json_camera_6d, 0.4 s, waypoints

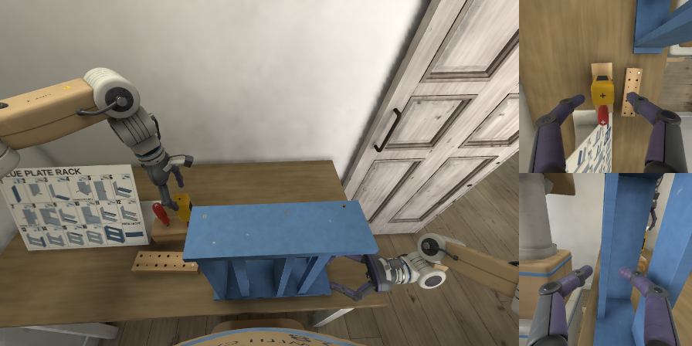R 184 253 530, -100 3 -4, -4 -77 64, 39, tips 0 -27 146, 0 28 146. L -233 61 599, 10 66 74, 8 74 -67, 63, tips 0 40 146, 0 -40 147. Base. Camera 744, 0 -66 -75
{"right": {"position": [0.184, 0.253, 0.530], "rotation": [0.010, -0.638, -0.770, -0.044, -0.769, 0.637], "gripper": 0.039, "thumb": [0.000, -0.027, 0.146], "index": [0.000, 0.028, 0.146]}, "left": {"position": [-0.233, 0.061, 0.599], "rotation": [0.992, -0.125, -0.016, 0.082, 0.737, -0.671], "gripper": 0.063, "thumb": [0.000, 0.040, 0.146], "index": [0.000, -0.040, 0.147]}, "base": [0.000, 0.000, 0.000]}

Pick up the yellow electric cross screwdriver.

{"right": {"position": [0.184, 0.253, 0.530], "rotation": [0.007, -0.638, -0.770, -0.044, -0.770, 0.637], "gripper": 0.039, "thumb": [0.000, -0.027, 0.146], "index": [0.000, 0.028, 0.146]}, "left": {"position": [-0.237, 0.059, 0.612], "rotation": [0.996, -0.065, 0.056, 0.086, 0.744, -0.663], "gripper": 0.064, "thumb": [0.000, 0.040, 0.146], "index": [0.000, -0.040, 0.147]}, "base": [0.000, 0.000, 0.000]}
